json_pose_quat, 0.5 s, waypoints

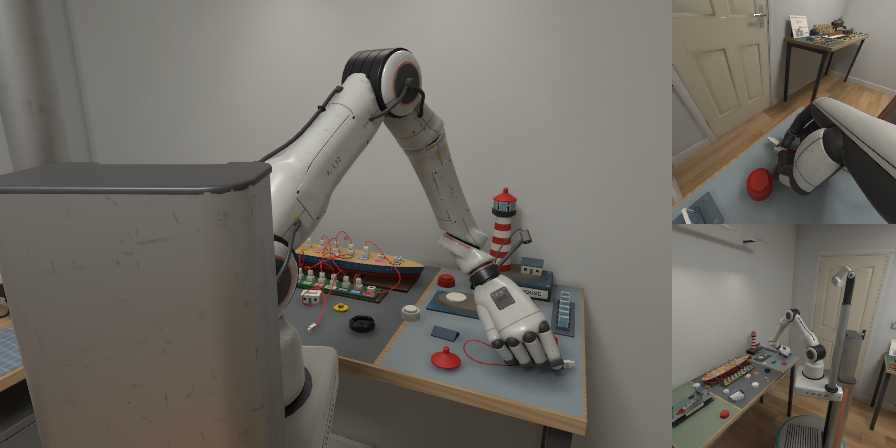R 346 -508 2, 4 -51 -86, -100 -9 0, 0, tips 24 53 154, 26 79 156, 9 63 90, -14 60 80, -31 60 73. Base. Camera -491 -192 534, 95 11 -29, 11 -99 -2
{"arm": {"position": [0.346, -0.508, 0.002], "rotation": [0.180, 0.712, -0.650, 0.196], "gripper": 0.000, "thumb": [0.024, 0.053, 0.154], "index": [0.026, 0.079, 0.156], "middle": [0.009, 0.063, 0.090], "ring": [-0.014, 0.060, 0.080], "little": [-0.031, 0.060, 0.073]}, "base": [0.000, 0.000, 0.000]}

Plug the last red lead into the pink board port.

{"arm": {"position": [0.364, -0.463, 0.016], "thumb": [0.024, 0.055, 0.153], "index": [0.026, 0.077, 0.155], "middle": [0.009, 0.063, 0.093], "ring": [-0.014, 0.060, 0.083], "little": [-0.030, 0.058, 0.075]}}
